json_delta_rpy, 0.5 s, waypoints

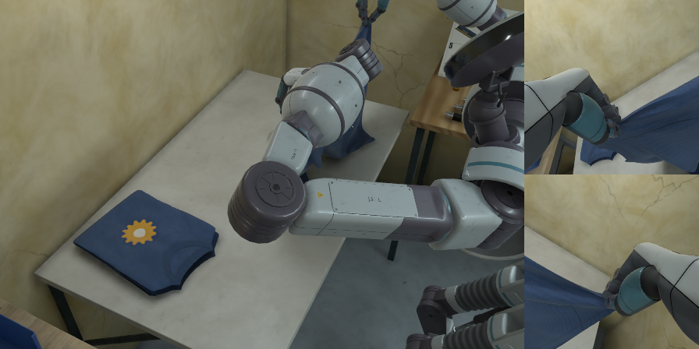R 579 -569 1207, 22 -1 -98, 98 -2 22, 0, tips 20 49 153, 30 58 154, 6 63 153. L 582 30 1208, 21 -1 -98, -98 2 -21, 0, tips 22 -42 154, 31 -62 155, 5 -61 154. Base. Camera 152 1087 1989, 34 -67 -66, -90 -44 -1

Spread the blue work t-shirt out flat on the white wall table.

{"right": {"position": {"x": 2.2, "y": 0.0, "z": -0.6}, "rotation": {"roll": 0.0, "pitch": 0.1, "yaw": 0.0}, "thumb": {"thumb_x": 5.1, "thumb_y": 29.5, "thumb_z": -12.9}, "index": {"index_x": -2.4, "index_y": -17.3, "index_z": -8.4}, "middle": {"middle_x": 0.8, "middle_y": -8.6, "middle_z": -4.0}}, "left": {"position": {"x": 2.0, "y": 0.2, "z": -1.0}, "rotation": {"roll": 0.0, "pitch": 0.1, "yaw": 0.0}, "thumb": {"thumb_x": 2.4, "thumb_y": -32.4, "thumb_z": -12.6}, "index": {"index_x": -3.5, "index_y": 21.5, "index_z": -9.8}, "middle": {"middle_x": 1.1, "middle_y": 8.8, "middle_z": -4.9}}, "base": {"forward": 0.6, "left": 0.0, "turn_left": 0.0}}
